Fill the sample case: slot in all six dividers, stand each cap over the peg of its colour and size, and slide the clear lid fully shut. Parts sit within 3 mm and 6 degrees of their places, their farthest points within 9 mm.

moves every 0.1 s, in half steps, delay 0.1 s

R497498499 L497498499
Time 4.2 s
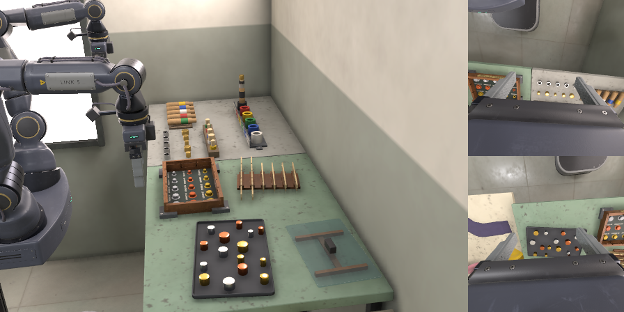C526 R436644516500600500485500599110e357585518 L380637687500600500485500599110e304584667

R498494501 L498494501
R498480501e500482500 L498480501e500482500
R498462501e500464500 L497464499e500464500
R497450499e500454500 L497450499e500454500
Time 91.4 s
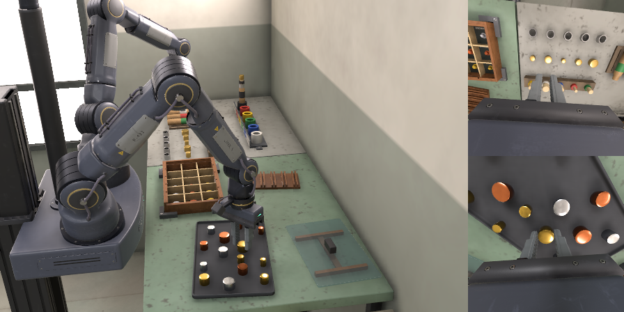C526 R494712538500600500421500562029e461588511 L445674703500600500488500599014e396574657

R498458501
R496442506
R489440526
R477448556
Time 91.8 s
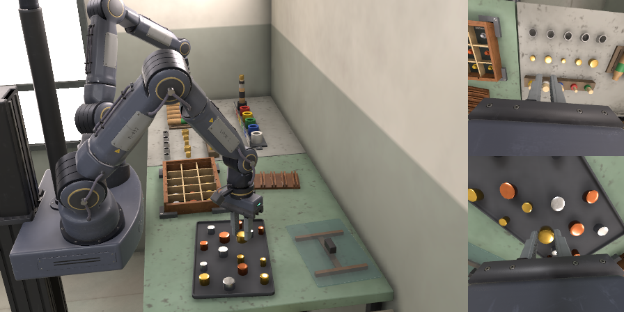C526 R494702541500600500421500562029e454583510 L445673703500600500488500599014e396574657

R468464581
R461478597
R458488602
R459494604
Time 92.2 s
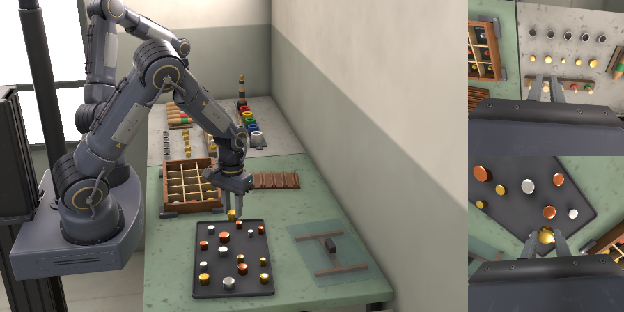C526 R487697557500600499421500562029e452581517 L445674703500600500488500599014e396574657

R460496601502500499500
R460498601
R460498601
R460500600
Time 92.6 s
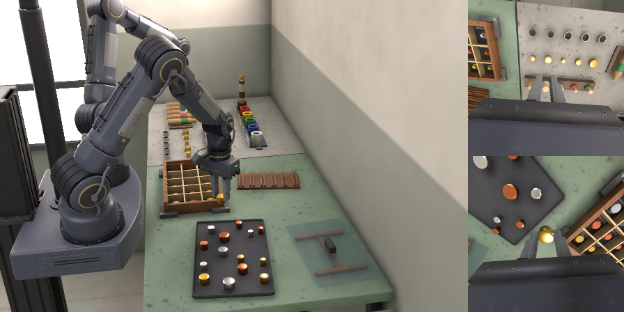C526 R479696582500600500421500562029e451582534 L445674703500600500488500599014e396574657

R461504593
R469512579
R478516554
R486518529
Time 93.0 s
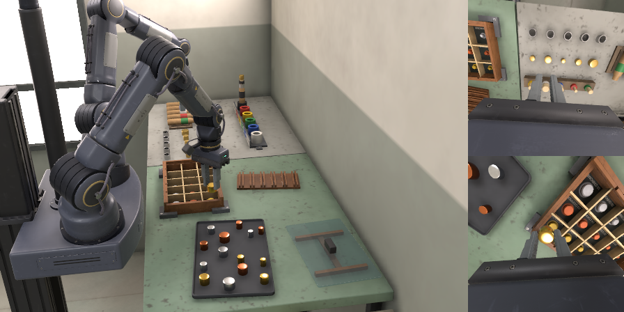C526 R472699598500600499421500562029e450586547 L445674703500600500488500599014e396574657

R492516514
hold
hold
hold
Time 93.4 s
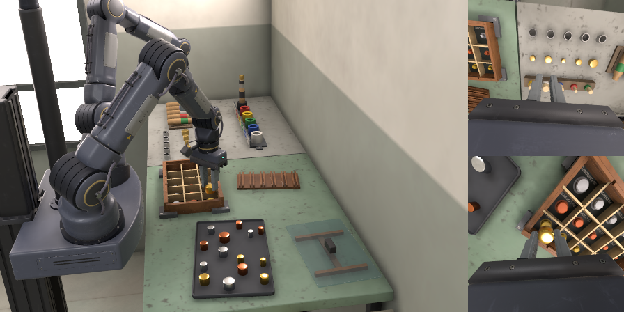C526 R471701600500600500421500562029e450587549 L445674703500600500488500599014e396574657

hold
R497500499
R497504499
R497508499
R499510496
R499510496
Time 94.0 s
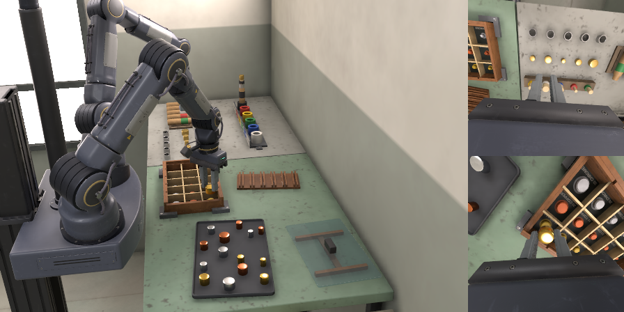C526 R471702601500600500421500562029e450588550 L445674703500600500488500599014e396574657

R499510496
R499510498
R499510498
R499510498
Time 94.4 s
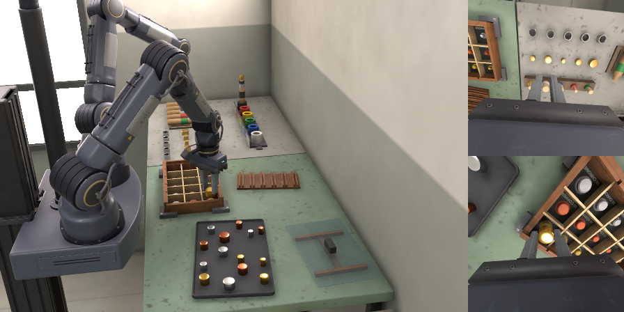C526 R471705600500600500421500562029e451589551 L445674703500600500488500599014e396574657

R497508499
R497508497
R499510496
R499510498
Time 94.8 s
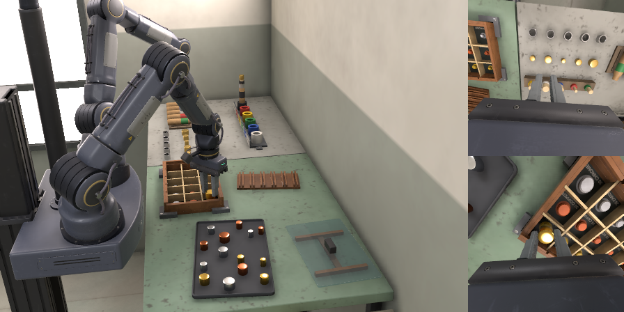C526 R471707600500600500421500562029e451590551 L445674703500600500488500599014e396574657

R499510498
R497508499
R497510499
R499510498
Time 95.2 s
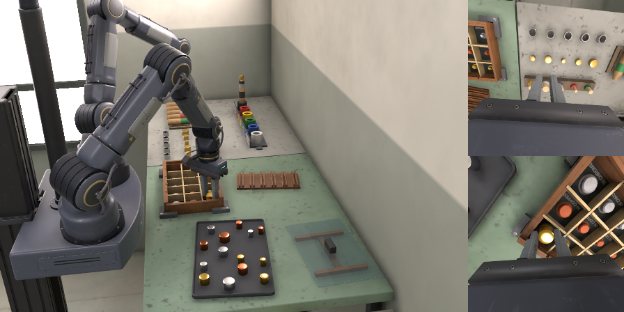C526 R471709600500600500421500562029e452591552 L445674703500600500488500599014e396574657

R499510498
R499506498
hold
hold
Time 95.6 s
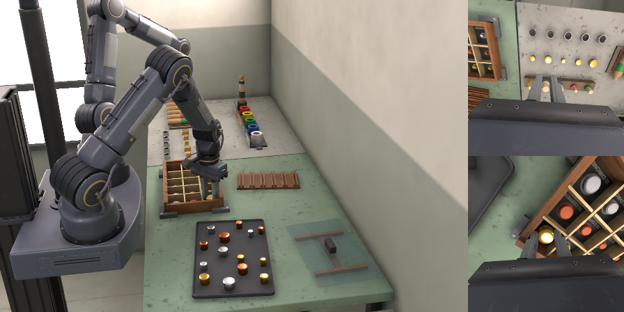C526 R471711600500600500421500562029e453592553 L445674703500600500488500599014e396574657

R497500499500500500510
R497500499500500500503
R497498499
R499492496
R499490496
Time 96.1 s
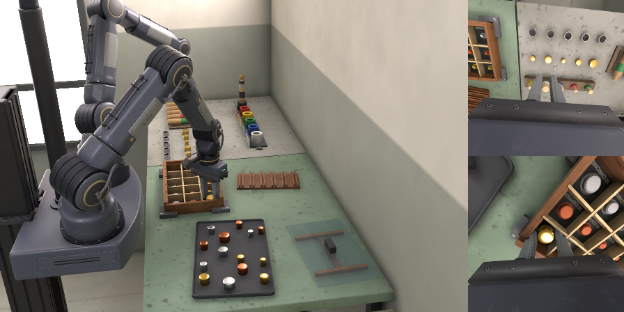C526 R471711601500600500421500562033e453592554 L445674703500600500488500599014e396574657

hold
hold
hold
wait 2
R497488499
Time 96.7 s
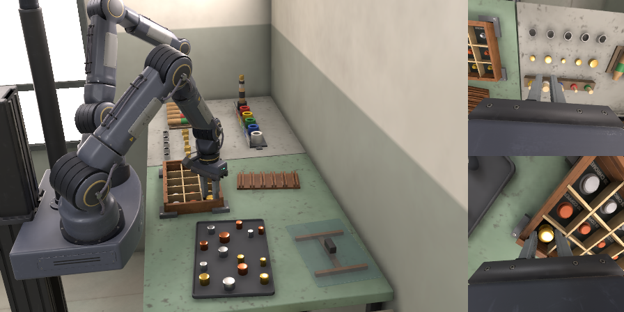C526 R471710600500600500421500562032e452592553 L445674703500600500488500599014e396574657

R497474499
R497458499
R499448496
R500444489
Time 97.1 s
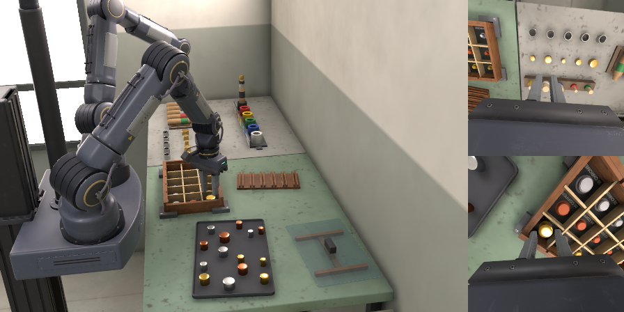C526 R471704600500600500421500562032e451589551 L445674703500600500488500599014e396574657

R502448478
R510462449
R517476418
R520490398
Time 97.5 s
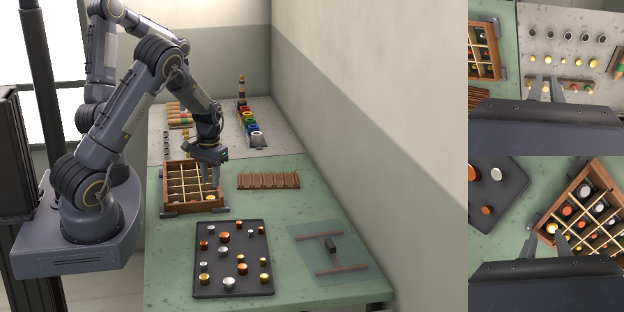C526 R474695591500600500421500562032e448582539 L445674703500600500488500599014e396574657

R520500393
R520506393
R520510393
R519516396
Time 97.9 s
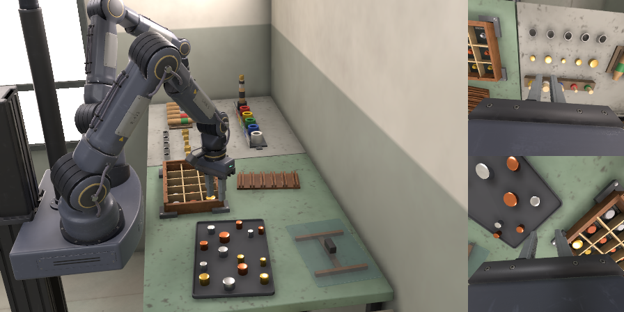C526 R478696568500600500421500562032e449579525 L445674703500600500488500599014e396574657

R520526402
R516536421
R512542442
R505540468
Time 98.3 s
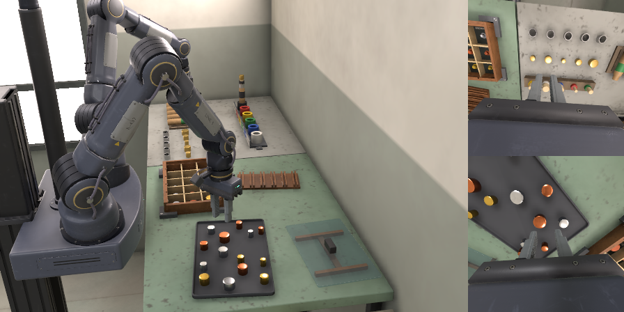C526 R481701553500600500421500562032e450579518 L445674703500600500488500599014e396574657

R501530487
R499516496
hold
hold
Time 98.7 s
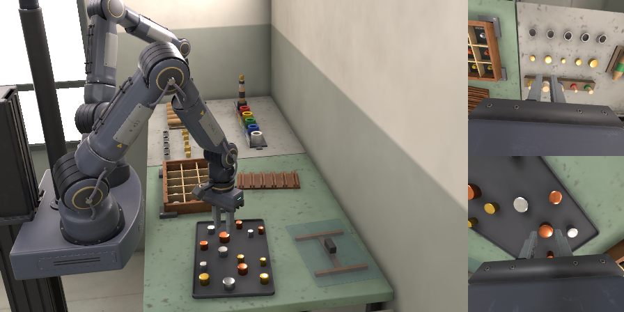C526 R482707550500600500421500562032e454582518 L445674703500600500488500599014e396574657

hold
R499498498500500500508
hold
hold
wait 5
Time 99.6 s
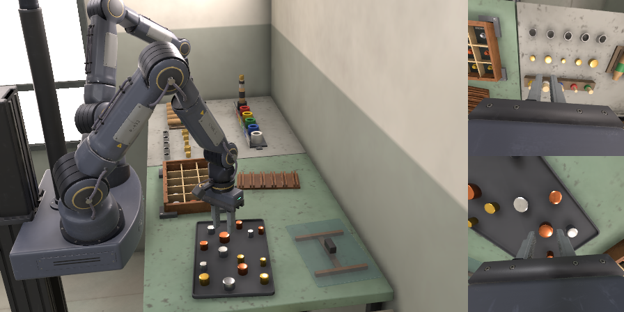C526 R482707550500600500421500562040e454582518 L445674703500600500488500599014e396574657

R497506499
R497518499
R499526498
R499526498
